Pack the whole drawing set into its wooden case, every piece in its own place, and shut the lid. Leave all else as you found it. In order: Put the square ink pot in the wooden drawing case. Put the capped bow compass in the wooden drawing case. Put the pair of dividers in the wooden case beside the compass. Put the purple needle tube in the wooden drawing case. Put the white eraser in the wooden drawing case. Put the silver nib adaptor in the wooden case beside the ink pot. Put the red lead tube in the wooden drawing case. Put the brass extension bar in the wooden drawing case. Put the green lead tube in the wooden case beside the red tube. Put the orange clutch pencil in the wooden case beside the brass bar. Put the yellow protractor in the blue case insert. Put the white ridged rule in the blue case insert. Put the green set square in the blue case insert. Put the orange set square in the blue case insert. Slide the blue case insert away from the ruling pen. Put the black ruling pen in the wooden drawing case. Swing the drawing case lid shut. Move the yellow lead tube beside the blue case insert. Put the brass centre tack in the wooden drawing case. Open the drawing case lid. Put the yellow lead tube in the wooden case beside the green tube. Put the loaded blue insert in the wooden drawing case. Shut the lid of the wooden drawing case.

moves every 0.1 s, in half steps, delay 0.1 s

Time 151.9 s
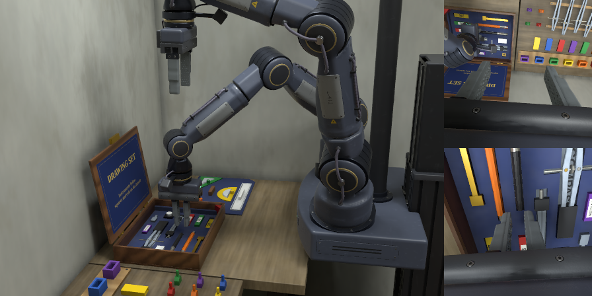C519 R471660567500600501403500523016e533554582 L473560522494600502478500402065e548524498

R539468611 L425556588504500517500
R537470611 L424556585504500519500
R536470613 L424556585503500521500
R537470611 L426556584504500519500
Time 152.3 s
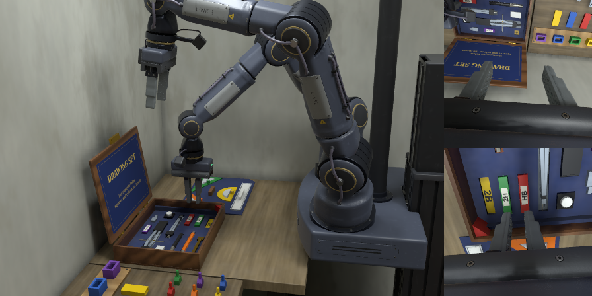C519 R478654587500600500403499522016e536545592 L459570537483599504478500402065e541525503

R539470611 L426556586504500519500
R537470609 L424556585504500519500
R536472604 L424556585504502517500
R529476590 L427552580505502515500
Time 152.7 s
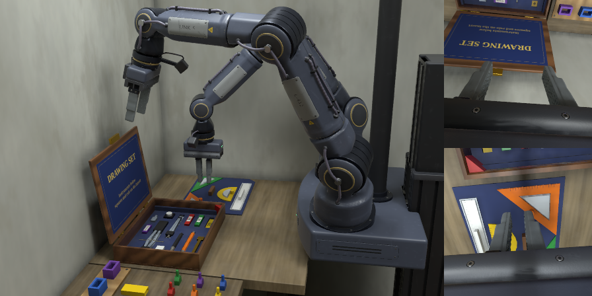C519 R486648612500600500403500522016e543534608 L442584557470595507478500403065e527530513

R524478575500500500500 L432550575503500513500
R519484553 L444546557502500511500
R515490536 L461544538
R508494518 L476538517
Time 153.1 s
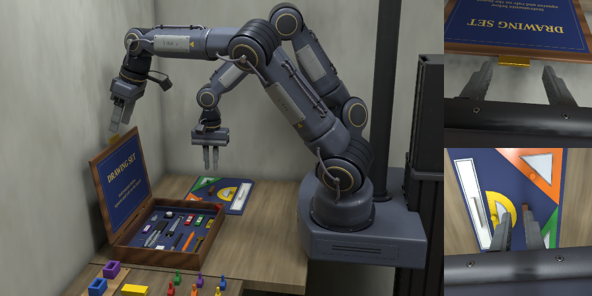C519 R490644625500600500403500522016e546531616 L430594570464593508477500403065e517537523

L484532507
R502498500 L489524502
L494520501
L498510502502500502476
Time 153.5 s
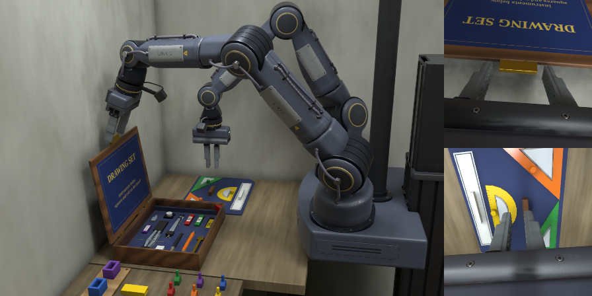C519 R490644626500600500403500522016e547531616 L427600571464593508477500403065e514539524

L500504500
L502498498500500500500
hold
hold
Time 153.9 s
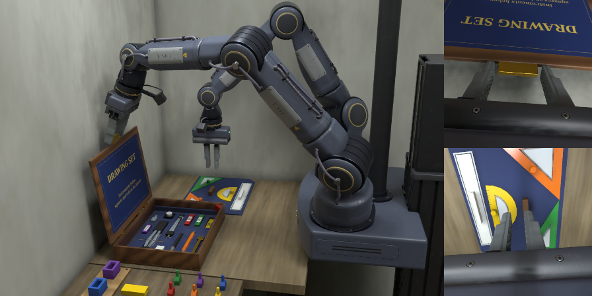C519 R490644626500600500403500522016e547531616 L426601571464593508477500403052e514539524

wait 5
L504498501
hold
R502498500
hold
L504498501
hold
L511496498
L519496496
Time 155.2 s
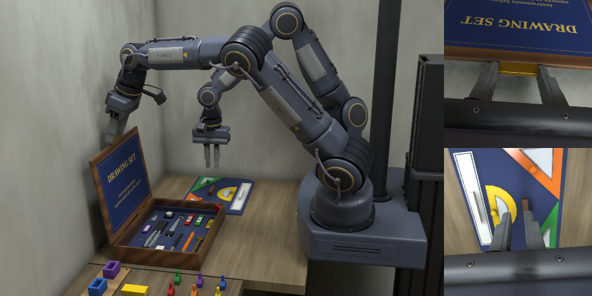C519 R490644626500600500403500522016e547531616 L427601571463593509477500403050e514539524

L532494493
L545494492500500500500
L565494486
L582498483500500500500
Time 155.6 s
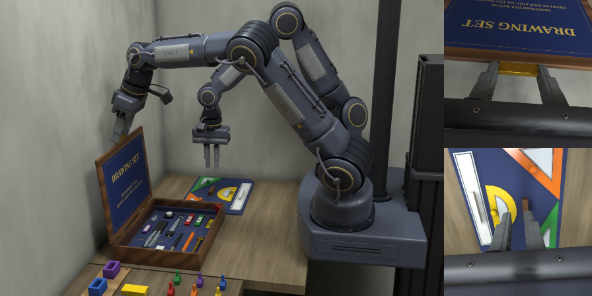C519 R490644626500600500403500522016e547531616 L432600570463593508478500403050e518535521

L590504481
L595512480500500500500
L593520480
L597528479500500500500
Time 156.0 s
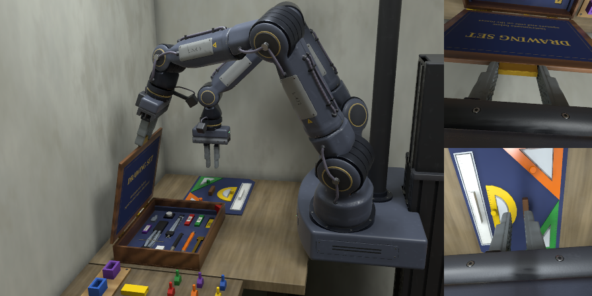C519 R490644626500600500403500522016e547531616 L451602565462592509478500403050e534527512

L595538480
L593546480500500500500
L590556481500500502500
L586566482
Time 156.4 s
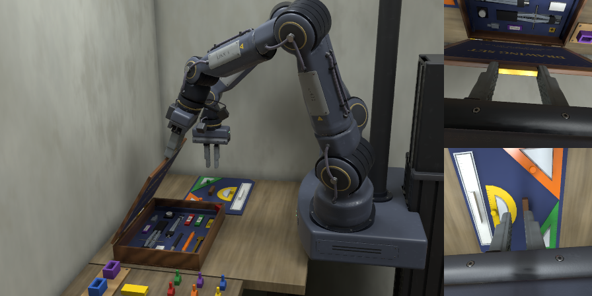C519 R490644626500600500403500522016e546531616 L470612561461592509478500403050e544523506

L582576483
L571580485
L560586487500500500500
L552588489
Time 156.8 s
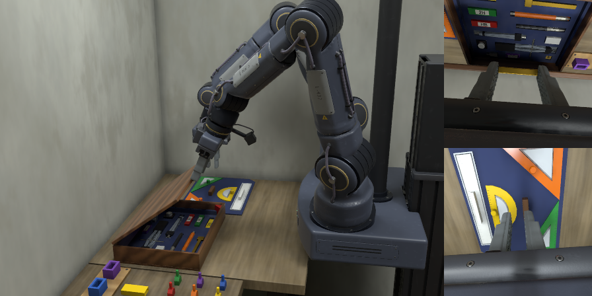C519 R490644626500600500403500522016e546531616 L485628557460591509478500403050e545523507

L539580492e461506547
L530572494e460510552
L521562497498500500500e461512555
L517554498e462514551
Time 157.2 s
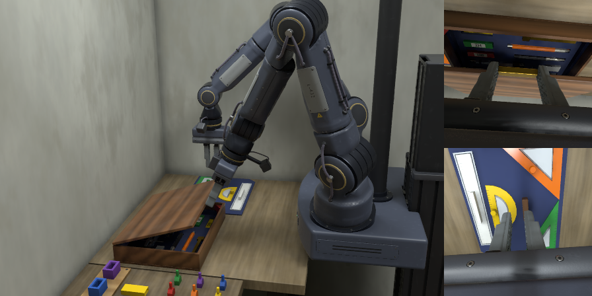C519 R490644626500600500403500522016e546531616 L492644556459591509478500403050e538524518

L513550499e456518541
L511546498e450522532
L508538500e456522521
L506528499e464518513
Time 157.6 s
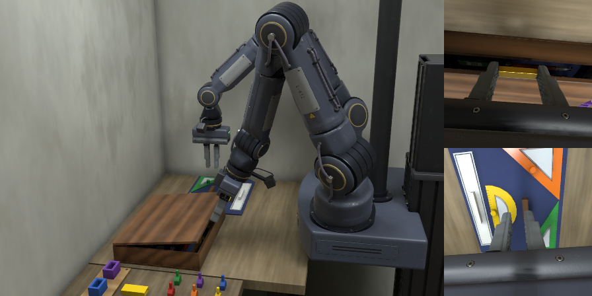C519 R490644626500600500403500522016e546531616 L493653555459591509478500402050e531527523

L504520501e475514509
L504514501500500498500e482510506
L504510501
L504508501
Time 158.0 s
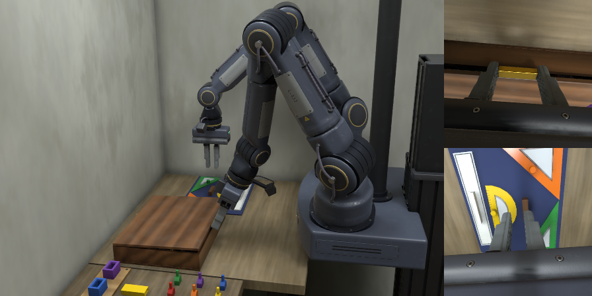C519 R490644626500600500403500522016e546531616 L494657555459591509478500402050e525531525

L504508501
L504506501
L504506501
hold
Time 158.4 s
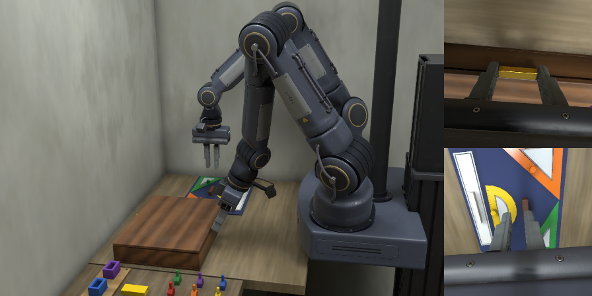C519 R490644626500600500403500522016e546531616 L494659555459591509478500402050e524532525

hold
hold
R491500496500494500540
R478500489502488498540
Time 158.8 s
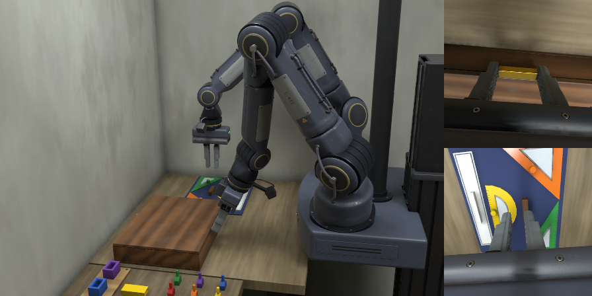C519 R489644625500600500402500521016e546532616 L494659555459591510478500402050e523532525

R457502480504476499540
R439502472506462499540
R424504465508446500538
R417506461512434503500
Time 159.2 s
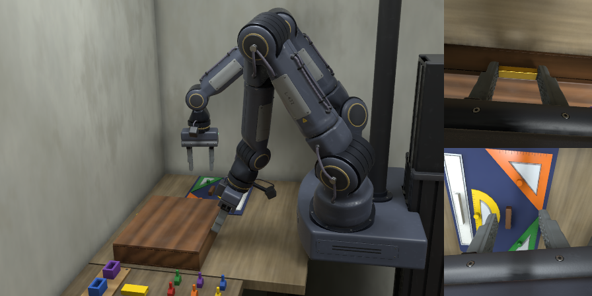C519 R477645620500600505400500496067e539537613 L494659555459591509478500402050e523532525

R417506461513426505500
R420504464513424505500
R420504464511424507500
R420504464510424508500
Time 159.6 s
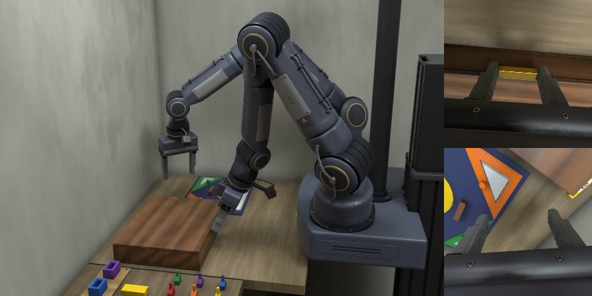C519 R462646613494599512413501451076e532543610 L494659555459591509478500402050e523532525

R416506463510426510500
R414508462508428512500
R420520464506436512500
R431532468504448509500
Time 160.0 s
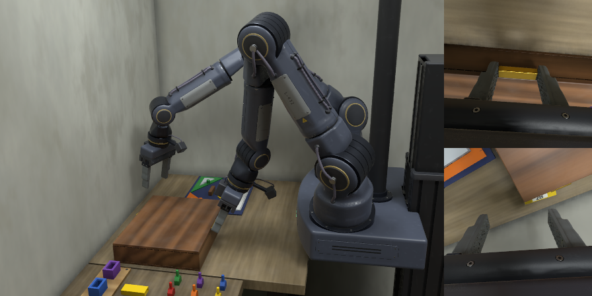C519 R444648605481598511449500414076e525552609 L494659555459591509478500402050e524532525

R457546480503468507500
R477554491501482504500
R495544497
R500528498
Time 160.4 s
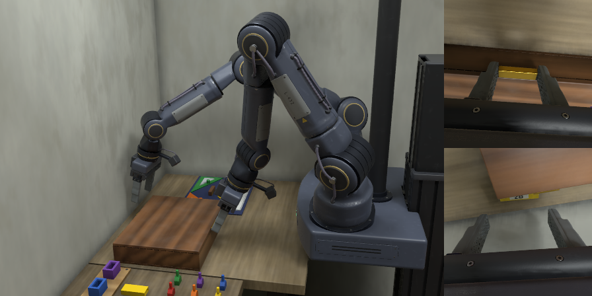C519 R436659601476597509469501405076e517563609 L494659555459591509478500402050e524532525

R502510500
R504504501
hold
hold
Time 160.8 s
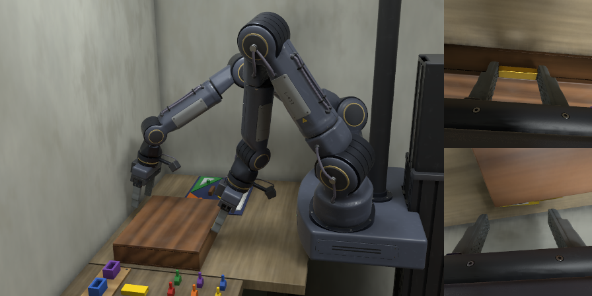C519 R436661601476597509468500405076e517564609 L494659555459591509478500402050e524532525

hold
R502510500
R502526500
R504536501
R502534500
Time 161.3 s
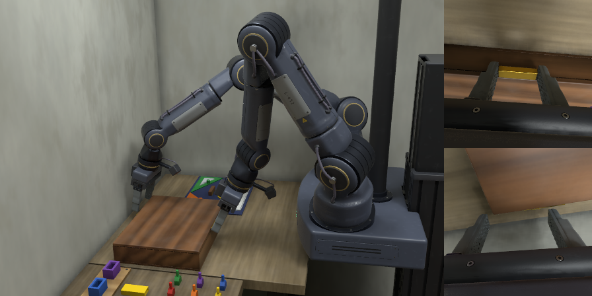C519 R436665601476597509468500405076e516566608 L494659555459591509478500402050e524532525

R502526500
R502514502
R502504502
R502500500
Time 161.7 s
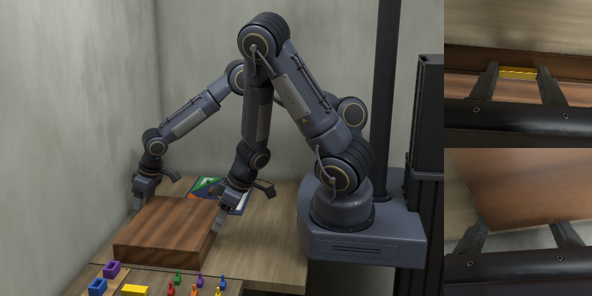C519 R436670601476597509468500405076e515569608 L494659555459591509478500402050e524532525

R502498500498500500478
hold
R502498500
hold
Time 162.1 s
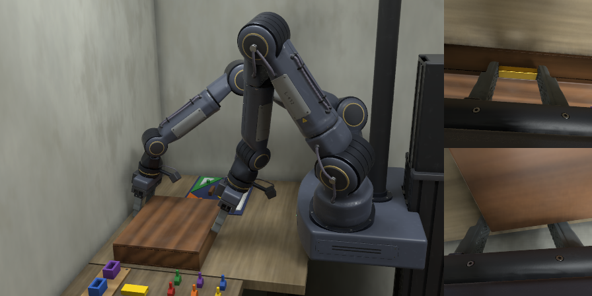C519 R436670601476597508468500405061e515569609 L494659555459591509478500402050e524532525

hold
hold
R504498501500500502492
L504502501500500500500
hold
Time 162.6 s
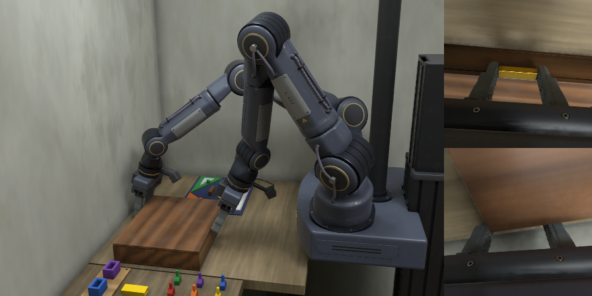C519 R436670601475597508468499405061e515569608 L494659555459591510478500402050e523532525

hold
R502486500
R502468500
R502438502500498500500
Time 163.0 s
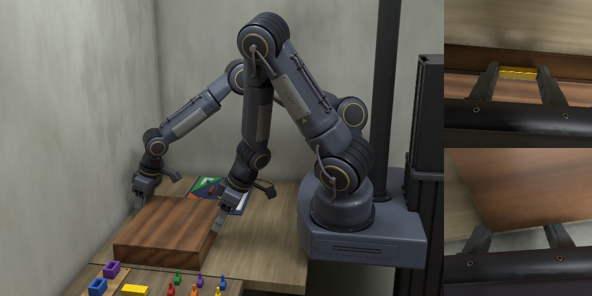C519 R436668601475597508468499405061e515567609 L494659555458590510478500402050e523532525

R505418505
R515414514500496500500
R525422524500496500500
R541450544500494500500
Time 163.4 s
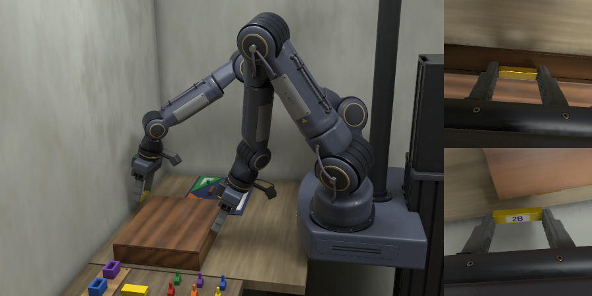C519 R437655602475597507470499405061e519560611 L494659555458590510478500402050e523532525

R556478560500494498500
R568494571500494500500
R568502571500494500500
R557524558
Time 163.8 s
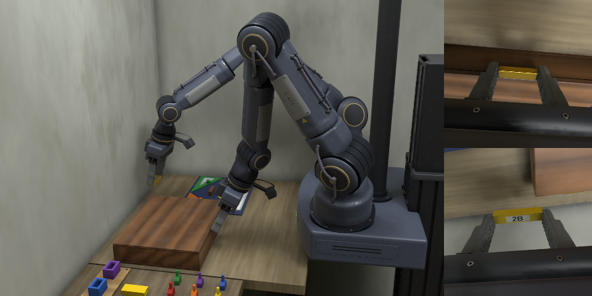C519 R447648613475597506474499403061e527548619 L494659555458590510478500402050e523532524

R542548542500496500500
R525570524
R514574511500496500500
R505564503
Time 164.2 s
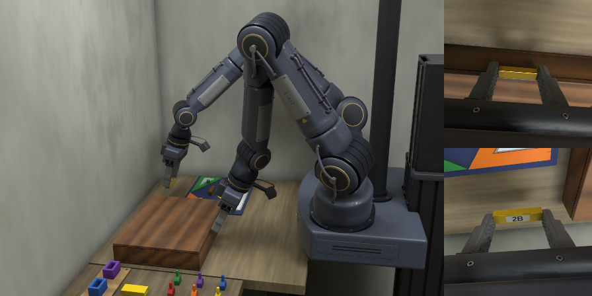C519 R456659623475597505477499403061e527549625 L494659555458590510478500402050e523532524

R502546500
R502532500
R502520500
R502510498
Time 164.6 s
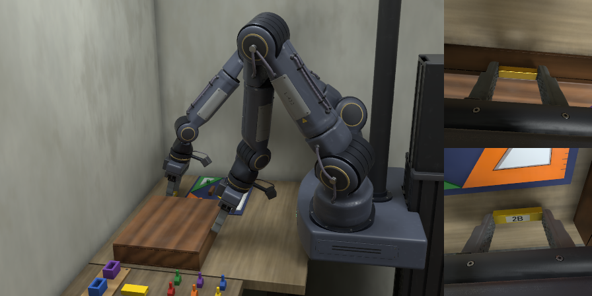C519 R456668623475597505478499403061e524552624 L494659555458590510478500402050e523532524

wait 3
L502498500500500500500
hold
hold
R502498500
R502498500500500500510 L502500500500500500510
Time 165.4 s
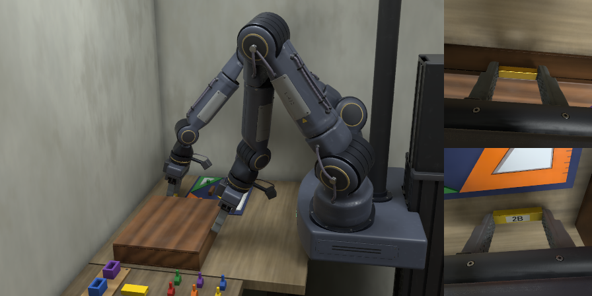C519 R456669623474597505478499403061e523553624 L494659555458590510478500402050e523532524

R502498500500500500506
hold
L500498500
L500494500
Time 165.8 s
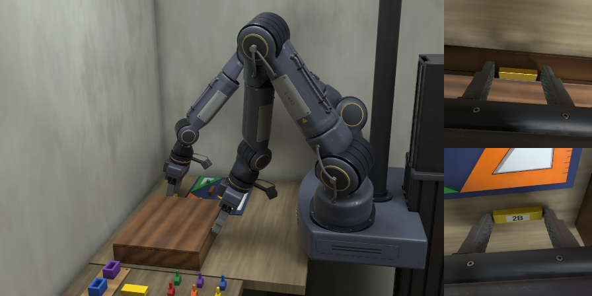C519 R456669623475597505478499403067e523553624 L494659555459591510478500402060e523532524

L506486499
L513476499498500500500
L517466496
R502494500 L515460497
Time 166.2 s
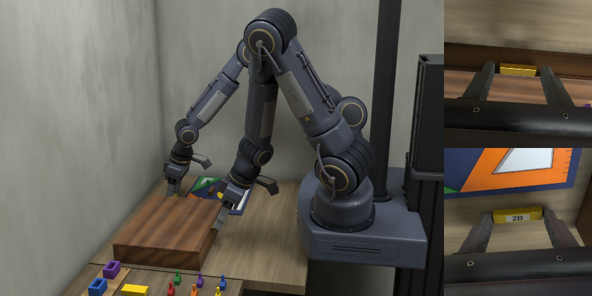C519 R456669623475597505478499403067e523553624 L496656555459591509478500402060e527530524

R502484500 L504464499
R502470500500500498500 L485470503500500498500
R502450498498500489500 L457476507
R504432499496500481500 L432484510499502496500
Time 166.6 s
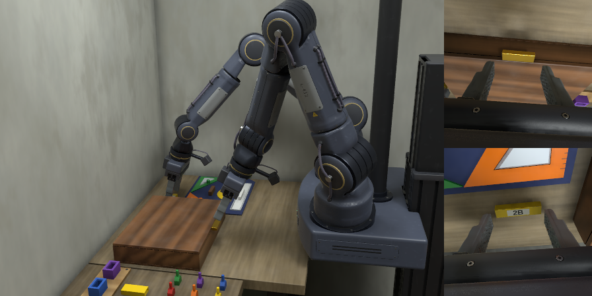C519 R457665623476597505478500403067e524552624 L495649555460591509478500402060e536525521

R506422499495500474500 L413492513
R509428498494500472500 L402496515499500494463
R508436500495500476500 L398498514497500493500
R508450500496500483500 L397500514498502491500
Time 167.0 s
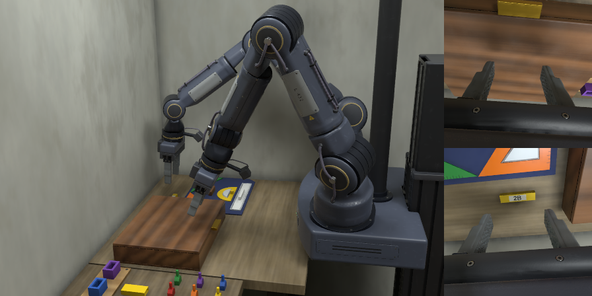C519 R458649623495600501478500403067e527549629 L473647558464593508478500403056e526530519

R506466499498500489500 L400500515498502491500
R504480499 L404500516498502491500
R502490498500500498500 L406500516497502493500
L409500514499502494500
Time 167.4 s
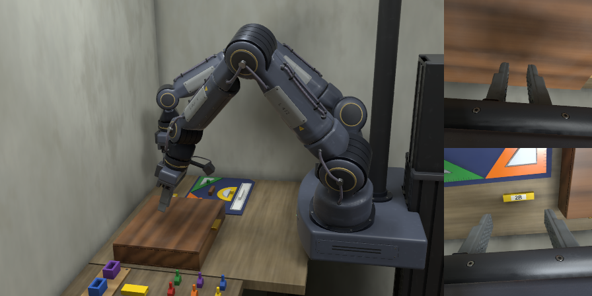C519 R458644623500600500478500403067e528548629 L452648562470595507476500403023e513540517

L413500511499500496500
L413504511499500496500
L419512513
L430526511498502498500
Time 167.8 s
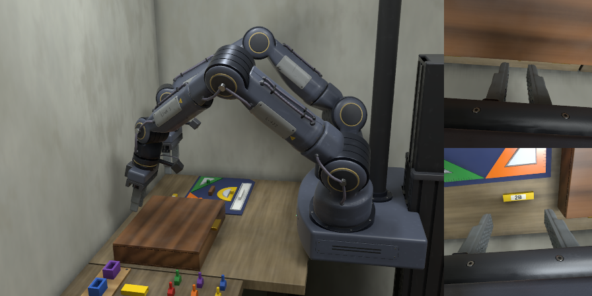C519 R458644623500600500478500403067e528548629 L435649564474596506476500403023e502551519

L451544508
L474552505500500500500
L491542502
L500526502
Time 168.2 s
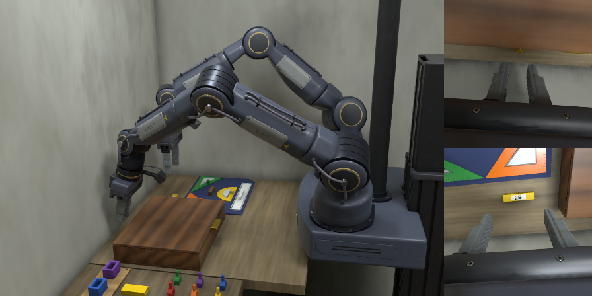C519 R458644623500600500478500403067e528548629 L427659565475597506476500403023e496561522

hold
L502502498
hold
hold
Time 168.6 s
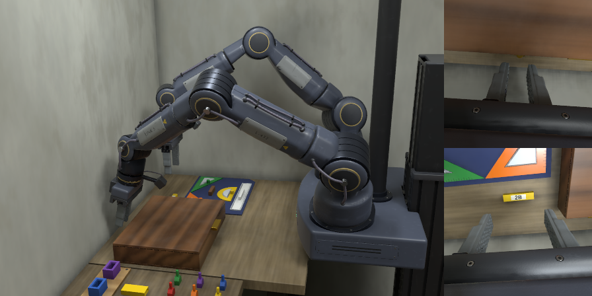C519 R458644623500600500478500403067e528548629 L427660565475597506476500403023e496561523

hold
L502512502
L500526502
L500536502
L500534500e485528501
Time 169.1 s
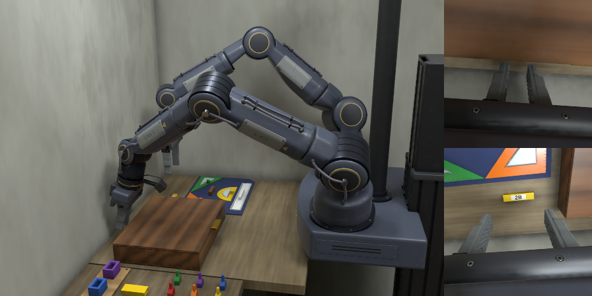C519 R458644623500600500478500403067e528548629 L427664566475597506476500403023e495563523

L502528500
L502516498
L504506501
hold
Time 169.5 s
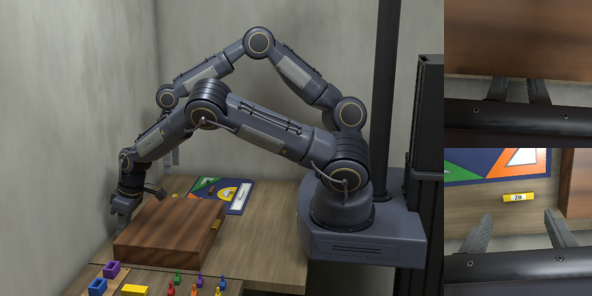C519 R458644623500600500478500403067e528548629 L427669566475597506476500403023e493567523

hold
L502498500500500500477
hold
hold
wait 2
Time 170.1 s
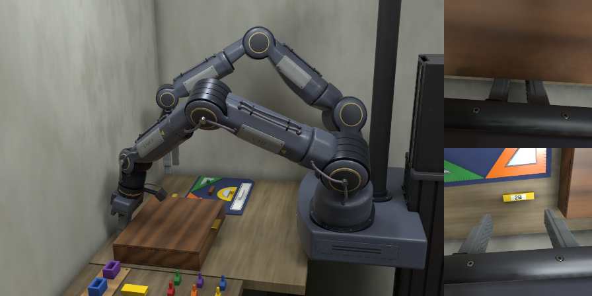C519 R458644623500600500478500403067e528548629 L427669566475597506476500403009e493567524

hold
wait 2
R508500490500500502497 L500484500
R518502473 L500468500
R532504450501500506500 L502440500500500498500
